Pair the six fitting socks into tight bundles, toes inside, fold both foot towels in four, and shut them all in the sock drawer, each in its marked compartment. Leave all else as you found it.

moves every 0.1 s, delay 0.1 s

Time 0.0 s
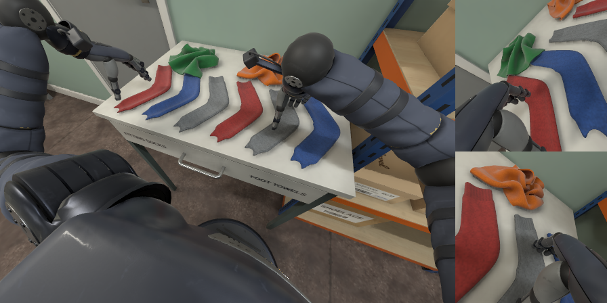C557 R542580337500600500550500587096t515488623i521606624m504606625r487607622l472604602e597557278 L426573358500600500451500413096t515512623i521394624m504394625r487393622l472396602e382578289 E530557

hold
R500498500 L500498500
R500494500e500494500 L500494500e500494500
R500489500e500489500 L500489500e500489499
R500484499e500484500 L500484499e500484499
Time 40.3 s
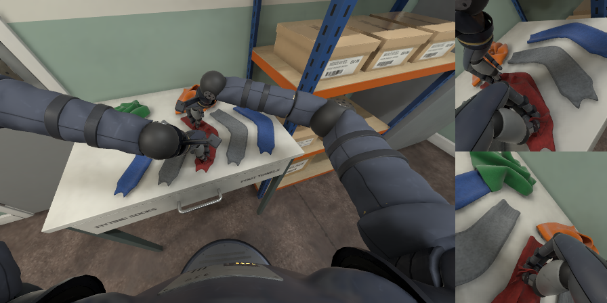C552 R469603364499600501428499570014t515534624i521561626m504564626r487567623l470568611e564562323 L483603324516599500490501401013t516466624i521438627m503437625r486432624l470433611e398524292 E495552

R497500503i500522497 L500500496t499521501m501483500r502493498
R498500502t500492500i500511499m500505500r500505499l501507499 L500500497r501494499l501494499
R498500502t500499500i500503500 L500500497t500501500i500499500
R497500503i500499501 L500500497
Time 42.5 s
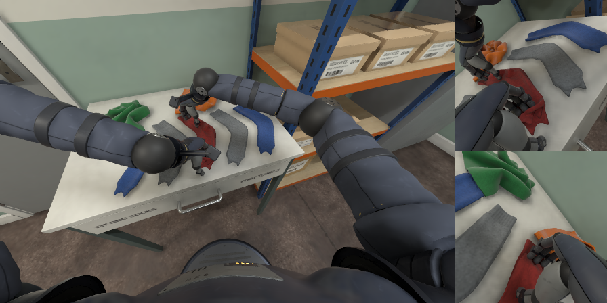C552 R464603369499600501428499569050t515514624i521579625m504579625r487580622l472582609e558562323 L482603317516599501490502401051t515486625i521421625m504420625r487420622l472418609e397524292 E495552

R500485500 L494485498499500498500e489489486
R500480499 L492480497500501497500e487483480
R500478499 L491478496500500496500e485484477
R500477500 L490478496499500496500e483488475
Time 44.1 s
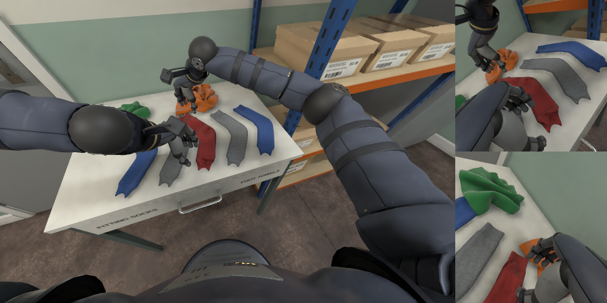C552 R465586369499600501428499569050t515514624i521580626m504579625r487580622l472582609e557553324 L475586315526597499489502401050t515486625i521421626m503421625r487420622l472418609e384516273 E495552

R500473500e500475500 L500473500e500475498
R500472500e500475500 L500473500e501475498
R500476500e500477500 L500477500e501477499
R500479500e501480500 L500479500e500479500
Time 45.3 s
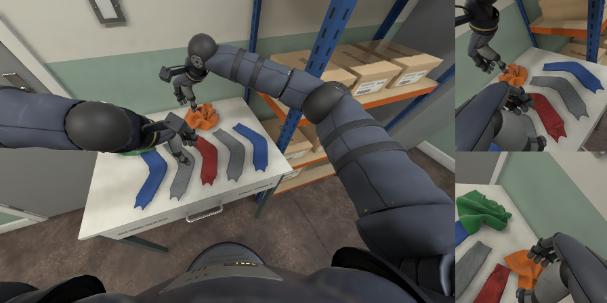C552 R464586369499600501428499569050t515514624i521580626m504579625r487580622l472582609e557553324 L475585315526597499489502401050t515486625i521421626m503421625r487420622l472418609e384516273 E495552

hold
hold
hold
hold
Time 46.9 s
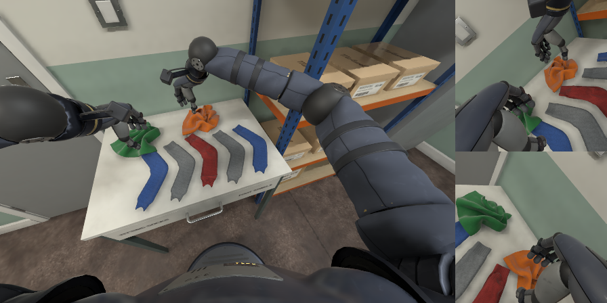C552 R464586369499600501428499569050t515514624i521580626m504579625r487580622l472582609e557553324 L433576323502599516510516402050t515486625i521421626m503421625r487420622l472418609e367530242 E495552

L449501488498493506500
L456507486496495504500
L464512485495498502500
L473515485495501501500
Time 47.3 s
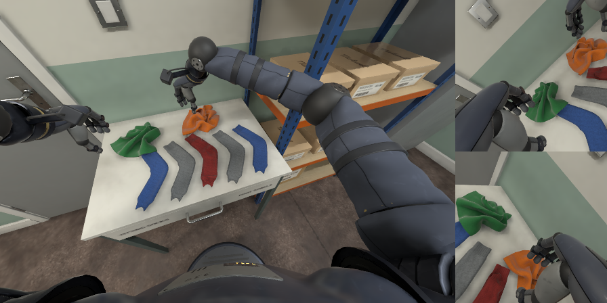C552 R464586369499600501428499569050t515514624i521580626m504579625r487580622l472582609e557553324 L410579317494599512517512402050t515486625i521421626m503421625r487420622l472418609e363550228 E495552

L483517486495503500500e503551488
L492518489495505499500e506554497
L499518492495508499500e509551504
L504517495495509498500e510542506
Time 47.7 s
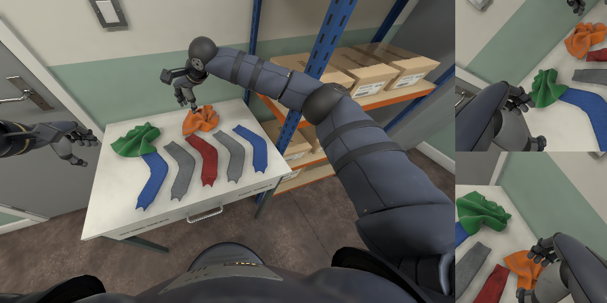C552 R464586369499600501428499569050t515514624i521580626m504579625r487580622l472582609e557553324 L405585312496600506511506401050t515486625i521421626m503421625r487420622l472418609e365572226 E495552

L507514497496509498500e510535508
L509511498497508499500e509529509
L509508499498507499500e509524509
L507506500499506499500e508518507
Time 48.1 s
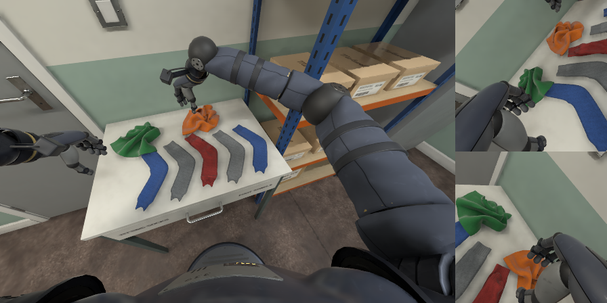C552 R464586369499600501428499569050t515514624i521580626m504579625r487580622l472582609e557553324 L408591310499600501499501400050t515486625i521421626m503421625r487420622l472418609e370586229 E495552

L505504500499504499500e505512505
hold
hold
hold
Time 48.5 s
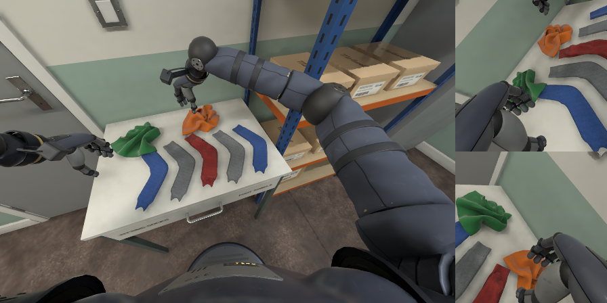C552 R464586369499600501428499569050t515514624i521580626m504579625r487580622l472582609e557553324 L410593310500600500494500400050t515486625i521421626m503421625r487420622l472418609e371589231 E495552

R505502490500504501500t500496501i500503500m500504500r500504500l500504500
R509506481500507501500
R511509477500509500500t500497500
R511509476500510500500
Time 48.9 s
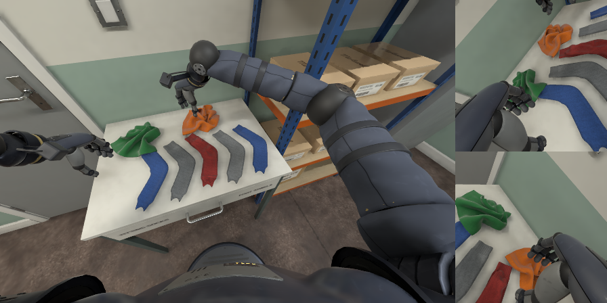C552 R467588364498600501433498574057t515510625i521582626m504583625r487583622l472586609e562554324 L410593310500600500494500400050t515486625i521421626m503421625r487420622l472418609e371588231 E495552

R511511475500510500500
R510513475500510500500
R510514475500511500500
R510515474500511500500
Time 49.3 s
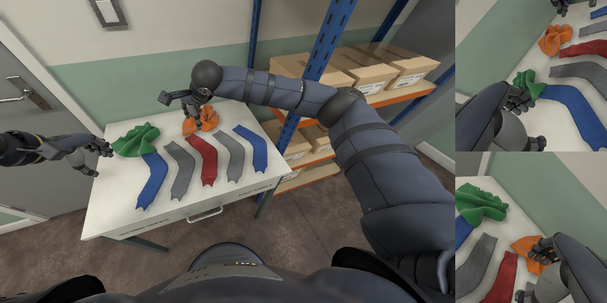C552 R472593353498600502446497584058t515510624i521583626m504583625r487584622l472586609e567556323 L410593310500600500494500400050t515486625i521421626m503421625r487420622l472418609e371588231 E495552

R510517474500512500500
R509518474500512500500
R508519475501512499500
R507520476501512499500
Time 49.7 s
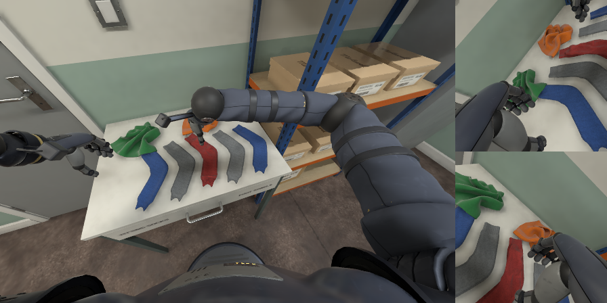C552 R476600342498600504462496592058t515510624i521583626m504583625r487584622l472586609e567560323 L410593310500600500494500400050t515486625i521421626m503421625r487420622l472418609e371588231 E495552

R506522477500513500500
R505522478500513500500
R504522479500512500500
R504522480500511500500e487505500
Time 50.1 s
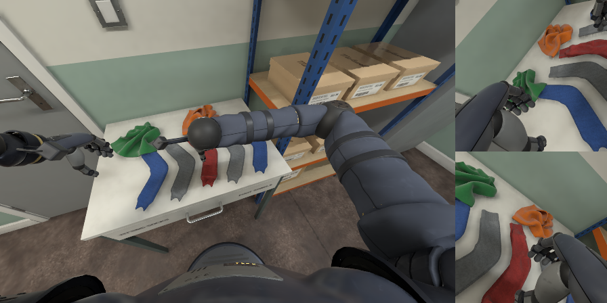C552 R478610332498600505480495598058t515510624i521583626m504583625r487584622l472586609e563566323 L410593310500600500494500400050t515486625i521421626m503421625r487420622l472418609e371588231 E495552

R503523480500509500500e487504500
R502523481500507500500e487502500
R500525483500505499500e485501500
R500525486500504499500e487506499
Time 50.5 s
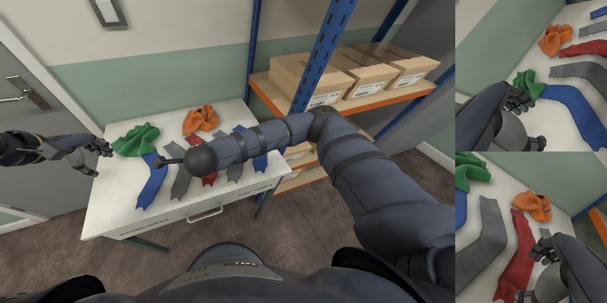C552 R480620324499600505493495600058t515510624i521583626m504583625r487584622l472586609e557567323 L410592310500600500494500400050t515486625i521421626m503421625r487420622l472418609e371588231 E495552

R500525491499504500500
R500524496500503500500
R500523498500501500500
R500520499
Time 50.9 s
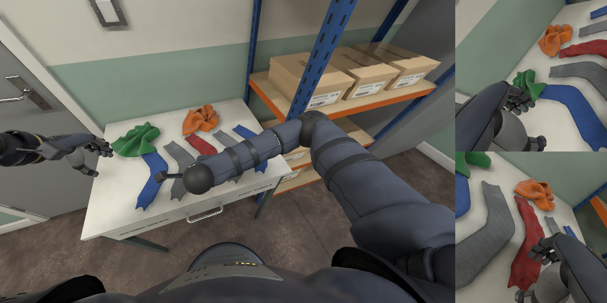C552 R480631320500600505498495600058t515510624i521583626m504583625r487584622l472586609e555572322 L410592310500600500494500400050t515486625i521421626m503421625r487420622l472418609e371588231 E495552

R500512500
R500504500
hold
hold
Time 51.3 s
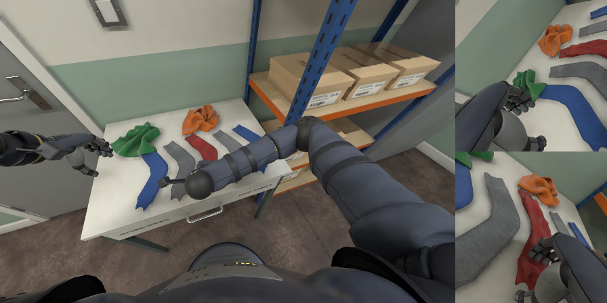C552 R479635320499600505498495600058t515510624i521583626m504583625r487584622l472586609e554573321 L410592310500600500494500400050t515486625i521421626m503421625r487420622l472418609e371588231 E495552

hold
R500501500
hold
R500501500
R500501500
hold
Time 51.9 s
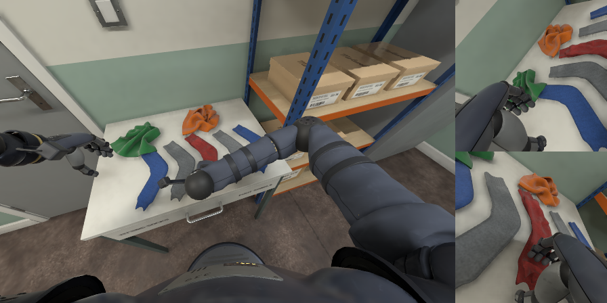C552 R479636320499600505498495600058t515510624i521583626m504583625r487584622l472586609e554574321 L410592310500600500494500400050t515486625i521421626m503421625r487420622l472418609e371588231 E495552

R500501500
hold
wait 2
R501500501t500506500i500496500m500495500r500495500l501495500
R501500502
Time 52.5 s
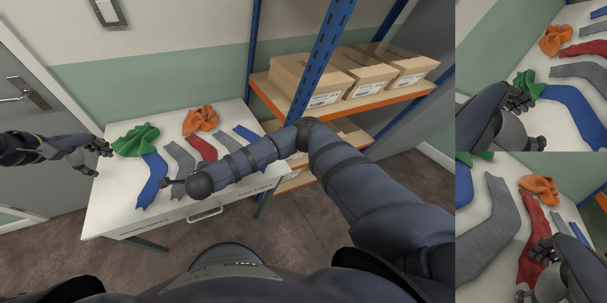C552 R480636320499600505498495600056t515511624i521582626m504582625r487583622l472585609e554574321 L410592310500600500494500400050t515486625i521421626m503421625r487420622l472418609e371588231 E495552

R500500503t500505500i500495500m500495500r500495500l500496500
R500500503499500500500t500504500i500494500m500495500r500495500l500496500
R500500503t500504500i500494500m500495500r500495500l500496500
R500500503t500504500i500494500m500495500r500495500l500496500
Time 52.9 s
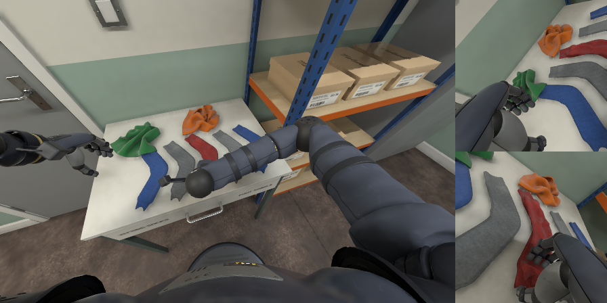C552 R480636322499600504498496600042t515518624i521575626m504575625r487576622l473578609e555573321 L410592310500600500494500400050t515486625i521421626m503421625r487420622l472418609e371588231 E495552

R500500503t500504500i500493500m500495500r500495500l500496500
R500500503t500504500i500493500m500495500r500494500l500496500
R500501503499500500500t500504500i500493499m500495500r500494500l500496500
R500502502t500504500i500493499m500495500r500494500l500496500
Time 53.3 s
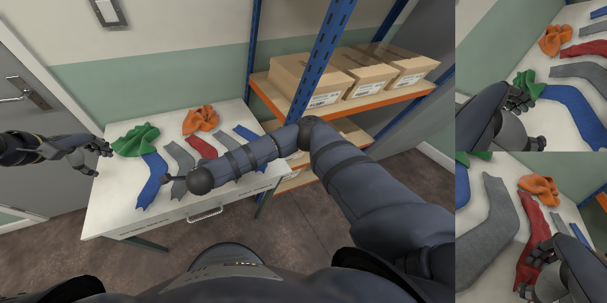C552 R479636323499600504498496600030t515522624i521567626m504569625r487568622l473573609e556573321 L410592310500600500494500400050t515486625i521421626m503421625r487420622l472418609e371588231 E495552

R500502502t500504500i500494500m500495500r500494500l500495500
R500502503t500505500i500495500m500495500r500494500l500495500
R500502503t500505500i500495500m500496500r500494500l500495500
R500503503499500500500t500505500i500494500m500496500r500494500l500495500
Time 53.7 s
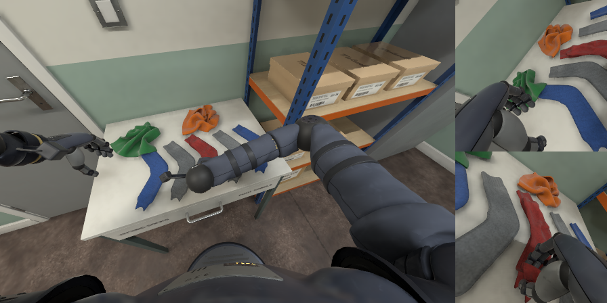C552 R479636324499600504498496600018t515528625i521560625m504562625r487561622l472567609e556573321 L410592310500600500494500400050t515486625i521421626m503421625r487420622l472418609e371588231 E495552

R501503502t500505500i500495500m500496501r500494500l500495500
R501502502t499505500i500494500m500496501r500494500l500494500
R500503502t499505500i500494500m500496501r500494500l500494500
R500503503499500500500t500506500i500494499m500495500r500494499l500494500
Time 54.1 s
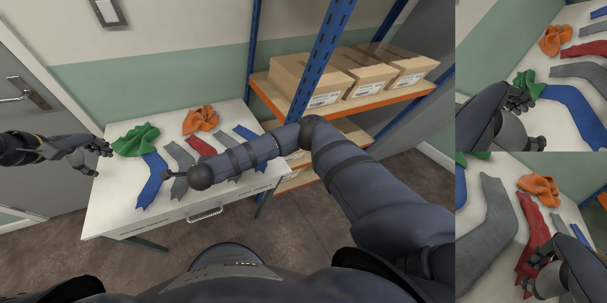C552 R479636326499600503498497600006t515533625i521553626m504556625r487553622l472560609e556573322 L410592310500600500494500400050t515486625i521421626m503421625r487420622l472418609e371588231 E495552

R500503502t500506500i500494499m500495500r500494499l500494500
R501503503t500508499m500495500l500494500
R501503503499500500500t500504499i500496499m500496500l500494500
R500503503m500495500l501495500
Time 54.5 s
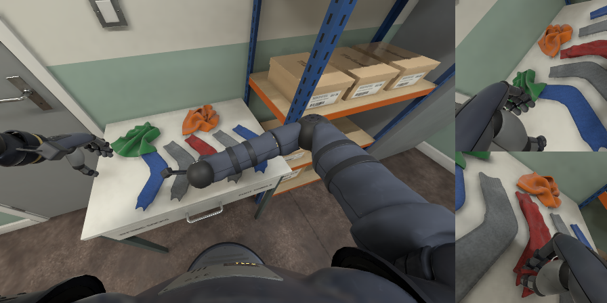C552 R479636327499600502498498600001t515534626i521551626m504550625r487547621l472552610e557572322 L410592310500600500494500400050t515486625i521421626m503421625r487420622l472418609e371588231 E495552

Rt501513496i499495498m500499499
R501503501t502528490i498489495m500497497
Rt504539482i498482491m500493495
Rt505541480i498479490
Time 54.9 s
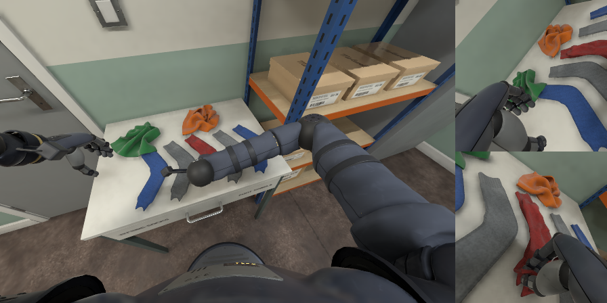C552 R479636327499600502498498600000t515536625i520551626m504550624r487547621l473549610e557572322 L410592310500600500494500400050t515486625i521421626m503421625r487420622l472418609e371588231 E495552

hold
Rm502492496
Rt505539480i497477489m502491496
hold
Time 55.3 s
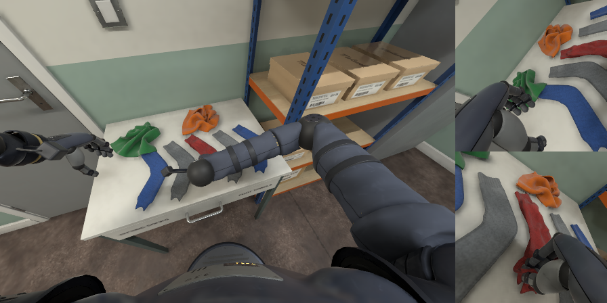C552 R479636327499600502498498600000t515538625i522552626m504550625r487547621l473549610e557572322 L410592310500600500494500400050t515486625i521421626m503421625r487420622l472418609e371588231 E495552

hold
R501498502495500499500t505539479
R501493504491500499500
R500490507490500499500
R499488507489500499500i497476488
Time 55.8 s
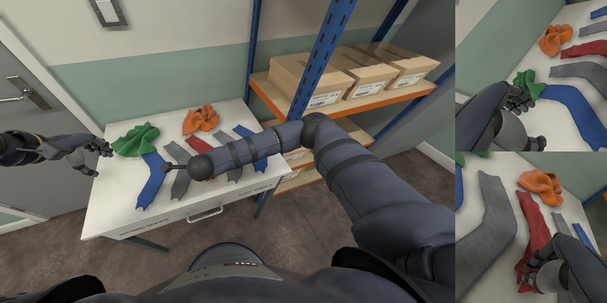C552 R480634328500600494498506600000t515539625i521552626m503550625r487547621l473549610e559570322 L410592310500600500494500400050t515486625i521421626m503421625r487420622l472418609e371588231 E495552

R500488508488500499500
R500489509488500499500
R500491511487500500500
R500493512487500500500
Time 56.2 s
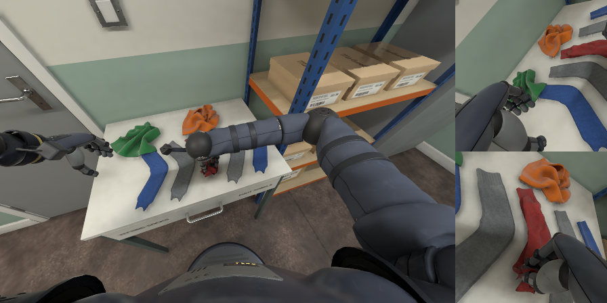C552 R479629331501597476498524597000t515539625i522552626m503549625r487547621l473549610e560567323 L410592310500600500494500400050t515486625i521421626m503421625r487420622l472418609e371588231 E495552

R500494513488500500500
R499495513489500500500
R500497513490500500500i496477489
R500499512491500500500
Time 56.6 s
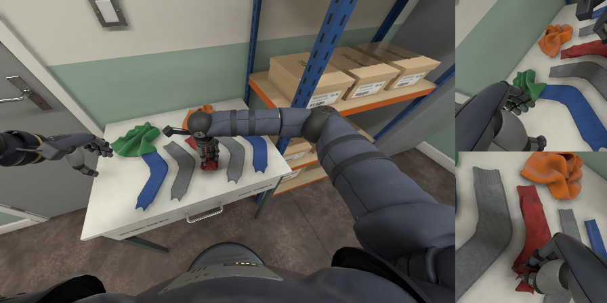C552 R479627336502591458498542591000t515539625i522552626m503549625r487547621l473549610e559567323 L410592310500600500494500400050t515486625i521421626m503421625r487420622l472418609e371588231 E495552

R500499507
hold
R500500500500500500500
hold
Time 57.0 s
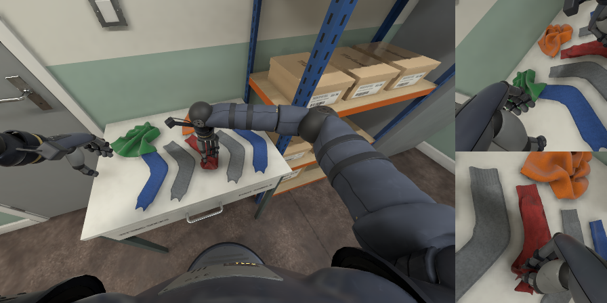C552 R479626338502588453498547588000t515539625i522552626m503549625r487547621l473549610e558567323 L410592310500600500494500400050t515486625i521421626m503421625r487420622l472418609e371588231 E495552

hold
hold
R501501505497500500500
R501502511493500500500
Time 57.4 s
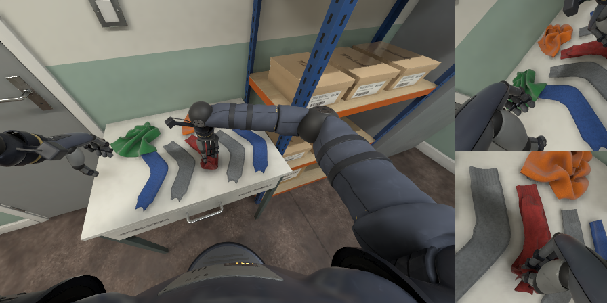C552 R479627339502587451498549587000t515539625i522552626m503549625r487547621l473549610e558567323 L410592310500600500494500400050t515486625i521421626m503421625r487420622l472418609e371588231 E495552

R500503514490500500500
R500504515490500500500
R500505514491500500500
R500506513491500501500
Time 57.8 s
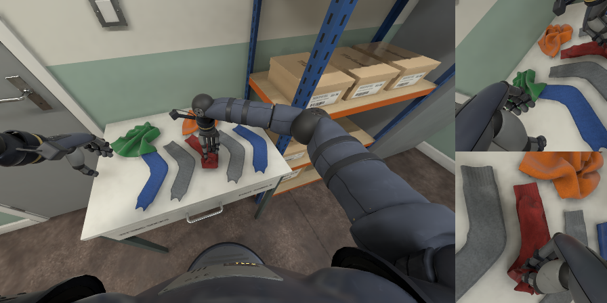C552 R479628345502579439499561579000t515539625i522552626m503549625r487547621l473549610e553569322 L410592310500600500494500400050t515486625i521421626m503421625r487420622l472418609e371588231 E495552

R500508511492500501500
R500511510494500500500
R500512508496500499500
R500511506496501500500
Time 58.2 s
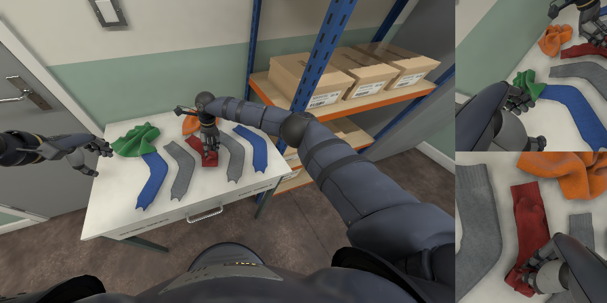C552 R479632349502572431498569572000t515539625i522552626m503549625r487547621l473549610e547571321 L410592310500600500494500400050t515486625i521421626m503421625r487420622l472418609e371588231 E495552

R500506504
R500502502500500500500
R500500500
hold
